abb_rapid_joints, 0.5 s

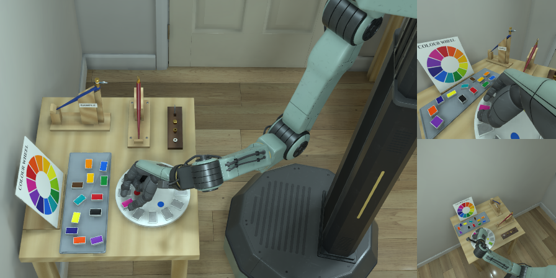R joints -53 14 105 -43 -90 106, 552 367 42, 47 42 -77, 63 -78 -4, 14, tips 20 32 149, 21 78 151, 8 53 84, -13 49 76. Torso joints 550. Camera 279 1141 1460, 6 -58 -81, -98 -18 6
MoveAbsJ [-52.6,13.8,105.4,-42.9,-90.2,106.0], vmax, fine, tool0;
g_MoveTo 13.8;
Set_thumb [20.1,32.3,148.9];
Set_index [20.7,77.8,150.7];
Set_middle [8.1,52.6,84.3];
Set_ring [-13.5,49.1,75.6];
Set_torso [550.1];

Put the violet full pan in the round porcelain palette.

MoveAbsJ [-56.7,24.2,91.2,-48.8,-92.9,115.2], vmax, fine, tool0;
g_MoveTo 12.6;
Set_thumb [19.3,33.6,148.9];
Set_index [20.4,79.1,150.7];
Set_middle [8.1,52.5,89.0];
Set_ring [-13.5,48.1,78.6];
